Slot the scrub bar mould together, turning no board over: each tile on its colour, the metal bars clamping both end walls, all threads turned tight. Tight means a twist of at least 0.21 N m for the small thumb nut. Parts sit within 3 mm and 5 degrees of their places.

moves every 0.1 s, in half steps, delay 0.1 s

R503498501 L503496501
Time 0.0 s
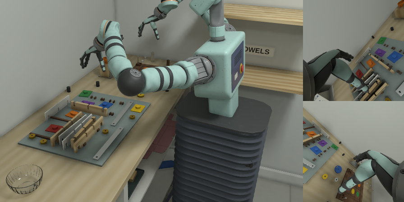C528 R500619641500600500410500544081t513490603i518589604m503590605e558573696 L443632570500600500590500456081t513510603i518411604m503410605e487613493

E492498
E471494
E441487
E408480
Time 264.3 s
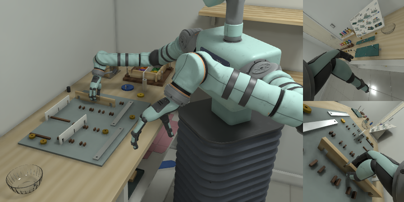C528 R433695619500600500462500408011t513527604i517551605m503550605e512648642 L504615417500600500591500542081t513510603i518411604m503410605e595591406

Rt500504500i500494500m500495500
Rt500501500i500498500m500499500
Rt501506498i500497498m500498499
Rt501512496i500494497m500497498
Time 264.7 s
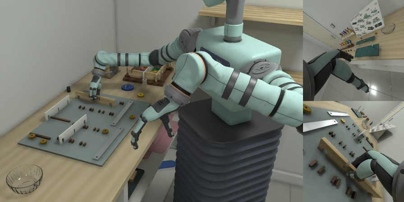C528 R433695619500600500462500408007t513528605i517547606m503548606e512648642 L505615417500600500591500542081t513510603i518411604m503410605e595591406

Rt501515494i500492496m500495497
Rt501514495
Rt501514495i499490496m501494497
hold
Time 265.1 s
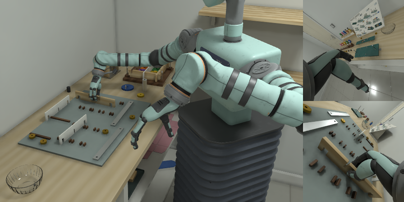C528 R433695619500600500462500408005t513530604i518547605m503548605e512648642 L504615417500600500591500542081t513510603i518411604m503410605e595591406

hold
R503480500
R502458501
R503434505500502500500
R510416513500506500500
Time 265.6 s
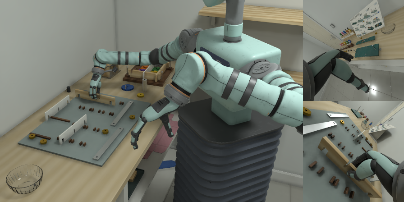C528 R433690619500600500461500408005t513530604i517547605m504548605e512645645 L504615417500600500591500542081t513510603i518411604m503410605e595591406

R519412531500514500500
R527418553500522500500
R536442570498530499500e551472539
R541470580498534499500
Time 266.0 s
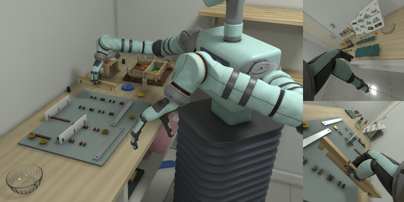C528 R438672628500600501449500414005t513530604i517547605m504547605e521636655 L504615417500600500591500542081t513510603i518411604m503410605e595591406

R542488585500536500500
R543494587500536500500
R544498585500536500500
R543498587500538500500
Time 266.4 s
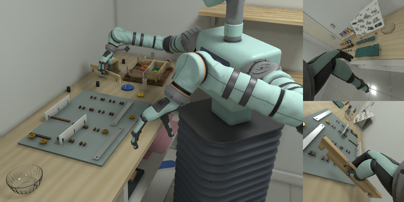C528 R447670647500600499428500431005t513530604i517547605m504547605e535635660 L504615417500600500591500542081t513510603i518411604m503410605e595591406

R542498585500538500500
R543498584503536500500
R544498585503536500500
R542496585501536498500
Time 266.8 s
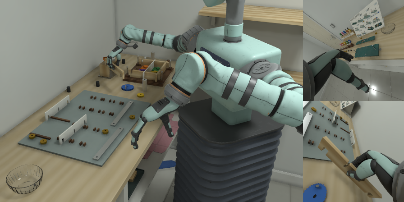C528 R456670666500600500411500454005t513530604i517547605m504547605e546634661 L504615417500600500591500542081t513510603i518411604m503410605e595591406

R543496584501536498500
R543498584500538500500
R544498585500538500500
R544496585502536501500
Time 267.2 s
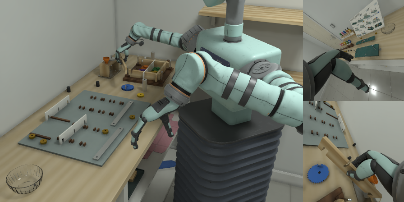C528 R465670685500600499402500481005t513530604i517547605m504547605e554633662 L504615417500600500591500542081t513510603i518411604m503410605e595591406

R543496584503536500500
R542498585501536498500
R542500585500538500500
R540506581503536500500
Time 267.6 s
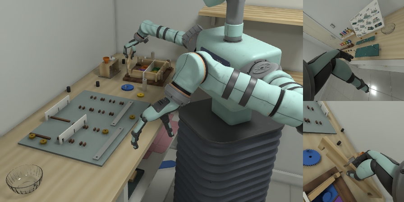C528 R474670705500600499400500509005t513530604i517547605m504547605e556631663 L505615417500600500591500542081t513510603i518411604m503410605e595591406

R534520569503530500500
R527532553500524500500
R516532528501514498500
R505526507
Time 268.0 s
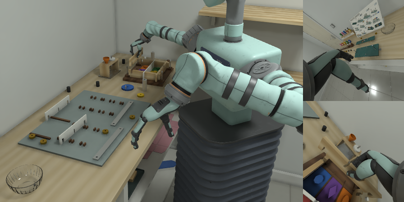C528 R481676718500600499405500530005t513530604i517547605m504547605e555632662 L505615417500600500591500542081t513510603i518411604m503410605e595591406

R501512498
hold
hold
hold
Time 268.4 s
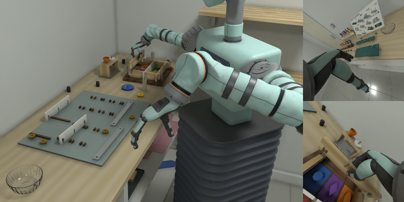C528 R481678719501600500405501530005t513530604i517547605m504547605e554633662 L505615417500600500591500542081t513510603i518411604m503410605e595591406

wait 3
R501498498502500501500
R503500500503498503500
R503502500502496504500
R503506500
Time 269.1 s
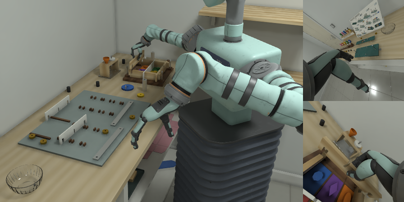C528 R481679719500600501405499530005t513530604i517547605m504547605e555634662 L505615417500600500591500542081t513510603i518411604m503410605e595591406

R503508500502500501500
R503506500
R501506498
R501508498
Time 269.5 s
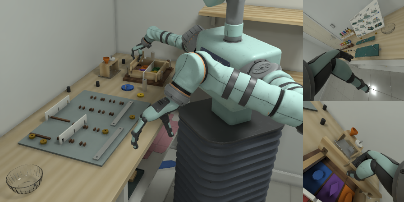C528 R481681719498600502404498529005t513530604i517547605m504547605e555636661 L505615417500600500591500542081t513510603i518411604m503410605e595591406

R501504498t502514495i500491497
hold
hold
hold
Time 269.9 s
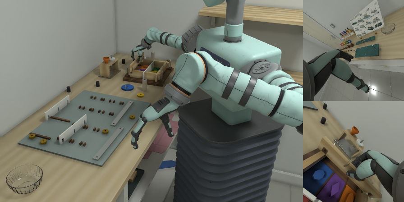C528 R481683719498600502404498529005t513530604i518547605m504547605e554636661 L505615417500600500591500542081t513510603i518411604m503410605e595591406

hold
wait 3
R503500500
R503504500499500502500
R503506500
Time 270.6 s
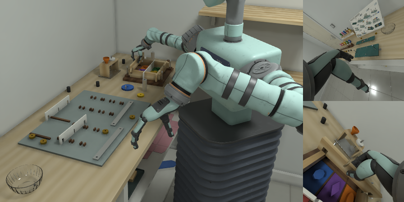C528 R481684719498600502404498529005t513530604i518547605m504547605e554636661 L505615417500600500591500542081t513510603i518411604m503410605e595591406

R503506500499500502500
R501506498
R501506498
R501508498
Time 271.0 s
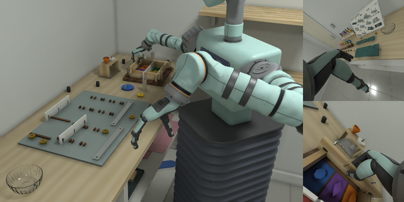C528 R481686719497600501404497529005t513530604i518547605m504547605e553638660 L505615417500600500591500542081t513510603i518411604m503410605e595591406

R501508498
R501506498
R503504500
hold
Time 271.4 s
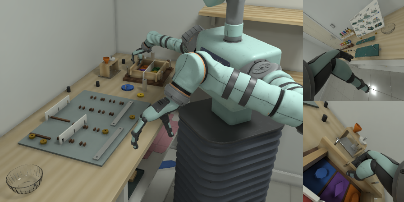C528 R481688719497600501404497529005t513530604i518547605m504547605e553639660 L505615417500600500591500542081t513510603i518411604m503410605e595591406

hold
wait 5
R500500500
R500504500
R500506500
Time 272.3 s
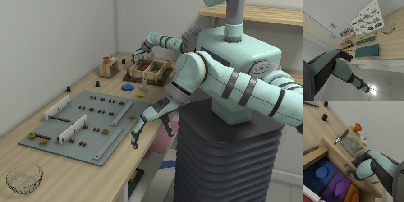C528 R481689719497600501404497529005t513530604i518547605m504547605e552639659 L505615417500600500591500542081t513510603i518411604m503410605e595591406

R500506500
R501504498
R501504498
R501502498
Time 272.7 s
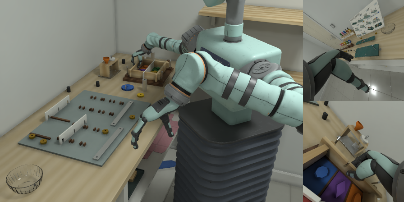C528 R481691719497600501404497529005t514530604i518547605m504547605e551640659 L505615417500600500591500542081t513510603i518411604m503410605e595591406

R501500498
R501500498
hold
R504498498
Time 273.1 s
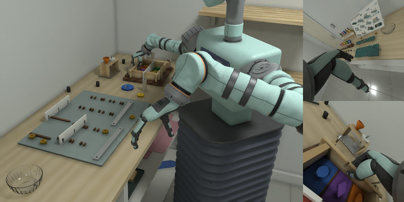C528 R481692719497600501404497529005t514530604i518547605m504547605e551640659 L505615417500600500591500542081t513510603i518411604m503410605e595591406

R504498498500498500500
hold
hold
hold
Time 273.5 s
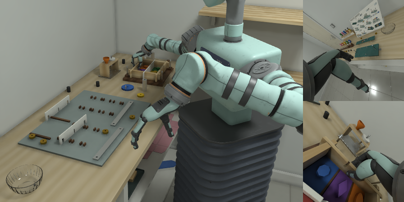C528 R481693719497600501404497528005t514530604i518547605m504547605e551641659 L505615417500600500591500542081t513510603i518411604m503410605e595591406

R501498498
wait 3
Rt501510497i499493498m500496499
Rt500503499i500498499m500499499
Rt500499500i500501500m500501500
R503498500t500499500i500501500m500501500
Rt500498500i500502500m500502500
Rt500498500i500502500m500503500
Rt500495500i500507500m500506500
R501496498t500496500i500506500
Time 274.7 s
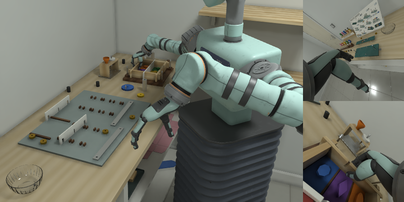C528 R481693719498600501404497528013t513526604i518551606m504552605e551641659 L505615417500600500591500542081t513510603i518411604m503410605e595591406

Rt500498500
Ri499501500
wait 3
R501494498
R501492498
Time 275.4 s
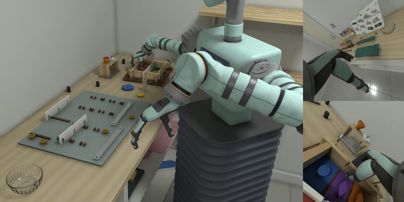C528 R481693719497600501404497528019t513524604i518555606m504555606e551641659 L505615417500600500591500542081t513510603i518411604m503410605e595591406

hold
hold
R503494500
R503484500t499499500
R500468497
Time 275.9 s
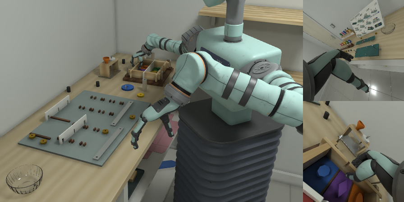C528 R481692719497600501404497528019t513524604i518555606m504555606e552640659 L505615417500600500591500542081t513510603i518411604m503410605e595591406

R494448488
R485434475e521482506
R465442454500502500500
R451458434
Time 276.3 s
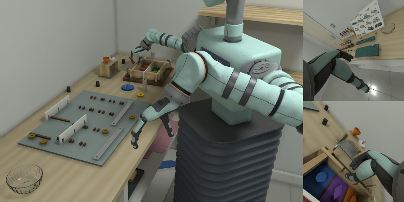C528 R478681715498600501404497529020t512523604i518555606m504555606e555636660 L505615417500600500591500542081t513510603i518411604m503410605e595591406

R442476422
R440490418
R439496417
R439496420498502499500
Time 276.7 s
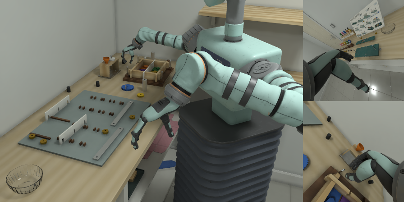C528 R465677698498600501404498529020t512523604i518555606m504555606e554636661 L505615417500600500591500542081t513510603i518411604m503410605e595591406

R439496420
R440496418499502502500
R440496418e457512493
R442496419e451512491
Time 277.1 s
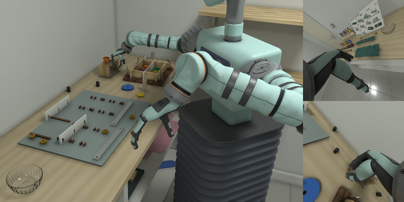C528 R452677680498600501405498531020t512523604i518555606m504555606e545637660 L504615417500600500591500542081t513510603i518411604m503410605e595591406

R442496419e446508490
R441494421498502499500e440506488
R441496421
R440496418
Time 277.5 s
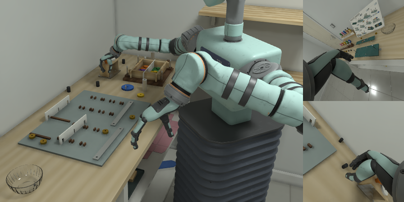C528 R438677662499600501405499532020t512523604i518555606m504555606e532638657 L504615417500600500591500542081t513510603i518411604m503410605e595591406

R442494419
R442494419499502502500
R442496419
R442496419
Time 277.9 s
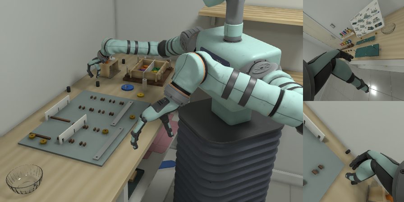C528 R424677644499600501406499533020t512523604i518555606m504555606e517640651 L504615417500600500591500542081t513510603i518411604m503410605e595591406

R441496421500500500500
R441496421
R442496419500502500500
R440496418
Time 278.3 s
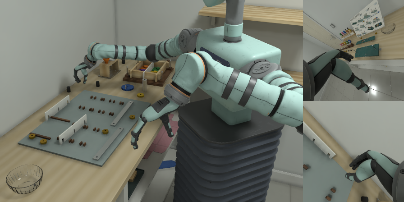C528 R410677626500600501406500534020t512523604i518555606m504555606e501642638 L504615417500600500591500542081t513510603i518411604m503410605e595591406

R442496419
R443500421499500502500
R447512426499502502500
R454526437
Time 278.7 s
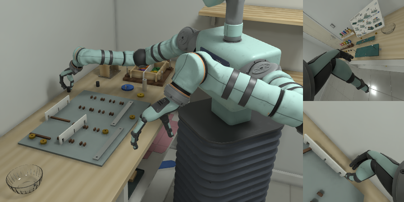C528 R398677610500600500406500535020t512523604i518555606m504555606e491642626 L504615417500600500591500542081t513510603i518411604m503410605e595591406

R473534460
R491534485
R501520498
hold
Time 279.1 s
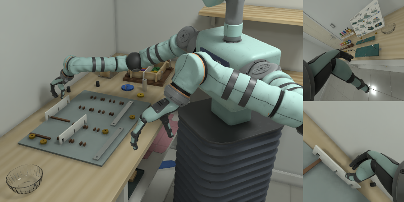C528 R391685601500600500406500535020t512523604i518555606m504555606e485643614 L504615417500600500591500542081t513510603i518411604m503410605e595590406

hold
hold
hold
hold
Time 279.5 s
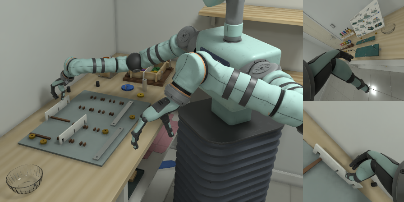C528 R391685601500600500406500535020t512523604i518555606m504555606e485643614 L505615417500600500591500542081t513510603i518411604m503410605e595591406

hold
hold
hold
R501512498
R501528498
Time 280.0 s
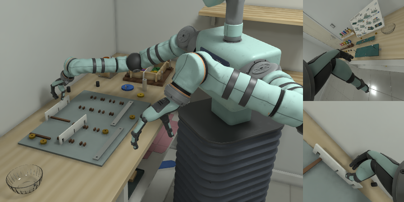C528 R391687601500600500406500535020t512523604i518555606m504555606e485643614 L505615417500600500591500542081t513510603i518411604m503410605e595590406

R501532498
R503532500
R502526501
R502516501
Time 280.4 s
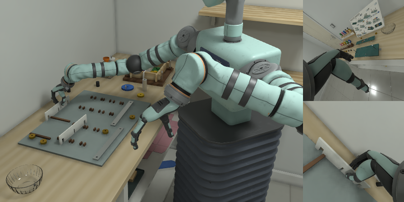C528 R391694601500600500406500535020t512523604i518555606m504555606e485645612 L504615417500600500591500542081t513510603i518411604m503410605e595591406

R503506500
hold
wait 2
Rt500505500i500494500m500494500
hold
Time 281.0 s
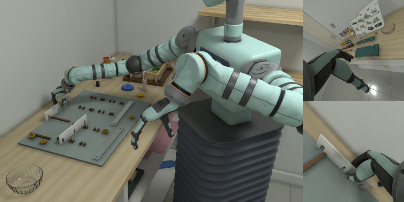C528 R391696601500600500406500535019t512523604i518555606m504555606e485645611 L505615417500600500591500542081t513510603i518411604m503410605e595591406

Rt500505500i500493499m500494499
Rt500504500i500493499m499494499
Rt500504500i500494500m499495500
Rt500504500i500495500m500496500
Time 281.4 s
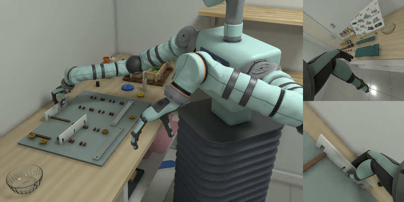C528 R391696601500600500406500535005t513529604i518546605m503547605e485645611 L505615417500600500591500542081t513510603i518411604m503410605e595591406

Rt500505500i500496500m500495500
Rt501506498i500496498m500499499
Rt501512495i499493496m500498498
Rt502517493i499490495m501496497
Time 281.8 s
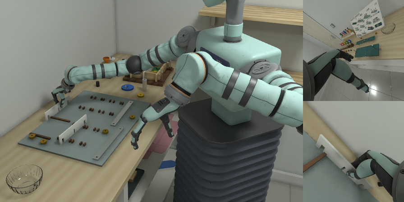C528 R391695601500600500406500535002t513530605i518544606m503545605e485645611 L505615417500600500591500542081t513510603i518411604m503410605e595591406

hold
Ri499489495m501494497
hold
hold
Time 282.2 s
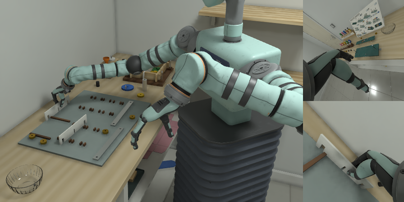C528 R391696601500600500406500535000t513532604i517544605m504545605e485645611 L504615417500600500591500542081t513510603i518411604m503410605e595591406

R503480500
R504460501
R506436505
R511418512498504499500m500496498
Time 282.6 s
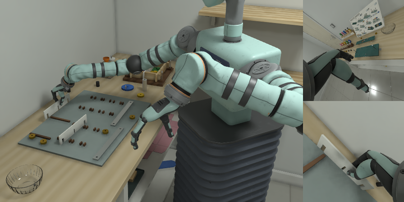C528 R391690601500600500406500535000t513532604i516544605m504544605e485644614 L504615417500600500591500542081t513510603i518411604m503410605e595591406

R528414526498510499500
R544422544500516500500
R557446559500520500500
R569472571501524498500
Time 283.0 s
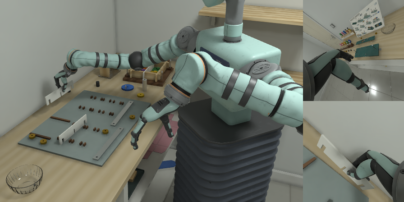C528 R398673608499600500410499543000t513532604i516544605m504544605e490643624 L505615417500600500591500542081t513510603i518411604m503410605e595590406

R575488576501528498500e550510556
R575496576498528499500e554510554
R575498576498528499500e555510550
R575498576501528498500
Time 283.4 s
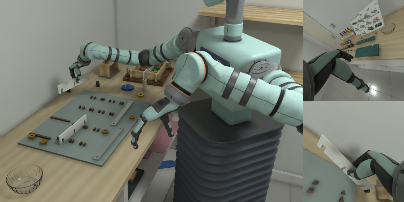C528 R414671624499600499420500561000t513532604i516544605m504544605e503646637 L505615417500600500591500542081t513510603i518411604m503410605e595590406

R575498576501528498500
R575500576501530498500
R576500577501530498500
R576498577500528497500
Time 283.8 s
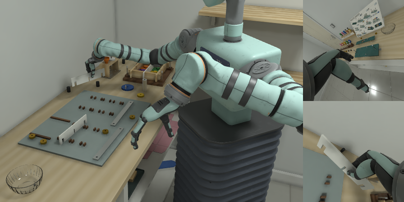C528 R430671641499600500435499576000t513532604i516544605m504544605e516648645 L505615417500600500591500542081t513510603i518411604m503410605e595591406

R576498577500528497500
R575500576500528500500
R575500576500528500500
R575498576501528498500
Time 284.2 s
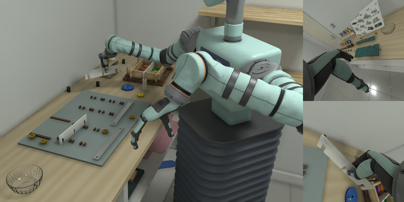C528 R444671656499600500450500587000t513532604i516544605m504544605e527649649 L505615417500600500591500542081t513510603i518411604m503410605e595591406

R576500577501530498500e556496517
R578500576501530498500
R576498577501528498500
R575498576500528500500
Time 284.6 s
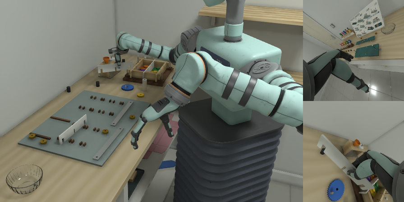C528 R462671674500600500472500596000t513532604i516544605m504544605e542649653 L505615417500600500591500542081t513510603i518411604m503410605e595591406

R575498576500528500500
R576500575501528498500
R576498575501528498500
R576498575501528498500
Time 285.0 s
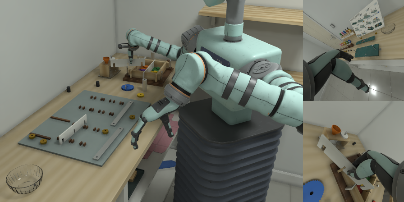C528 R478671691500600500493500600000t513532604i516544605m504544605e552648654 L504615417500600500591500542081t513510603i518411604m503410605e595591406

R573496575500528500500e535484508
R573496575500528500500
R576498575503528500500
R573502572503526500500
